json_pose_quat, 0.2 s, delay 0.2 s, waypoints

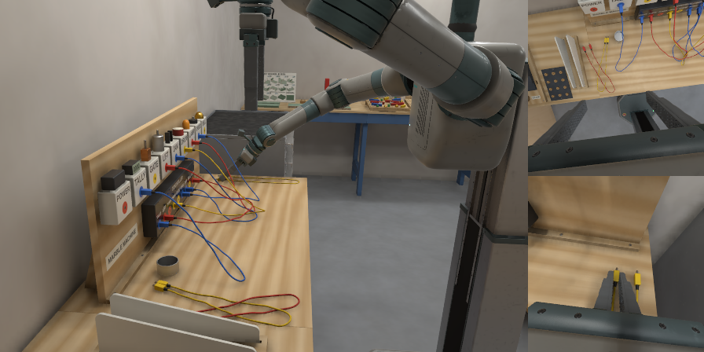R 744 -550 17, 71 0 -71, 0 -100 0, 12. L 531 227 457, 0 0 -100, 0 -100 0, 128. Base. Camera 438 1114 583, 8 -95 -31, -100 -8 1
{"right": {"position": [0.744, -0.550, 0.017], "rotation": [0.000, -0.924, 0.000, -0.382], "gripper": 0.012}, "left": {"position": [0.531, 0.227, 0.457], "rotation": [0.001, -1.000, -0.001, 0.001], "gripper": 0.128}, "base": [0.000, 0.000, 0.000]}

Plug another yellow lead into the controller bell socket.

{"right": {"position": [0.742, -0.550, 0.021], "rotation": [-0.002, -0.924, 0.003, -0.382], "gripper": 0.000}, "base": [0.000, 0.000, 0.001]}
